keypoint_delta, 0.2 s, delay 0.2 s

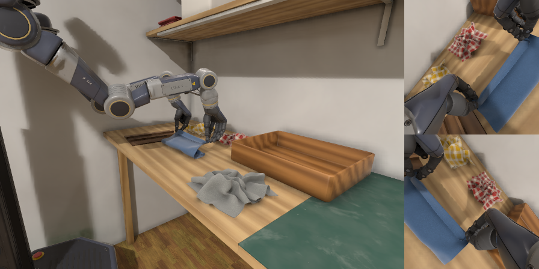R 27 245 825, -18 95 -25, 56 31 77, 0, tips 14 43 124, 21 49 125, 4 50 125, -12 47 122, -28 49 109. L -107 249 988, -28 95 -12, -89 -31 -35, 0, tips 15 -37 126, 23 -51 125, 8 -50 127, -10 -43 56, -22 -42 51. Base. Camera 1070, 0 27 96, 100 -1 0

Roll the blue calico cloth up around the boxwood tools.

R496513491513509521514505522t503516493i499490496m500495498r500500500l500501500 L489512497520508508529505511t501476491i498509497m497511494r500500500l500500500
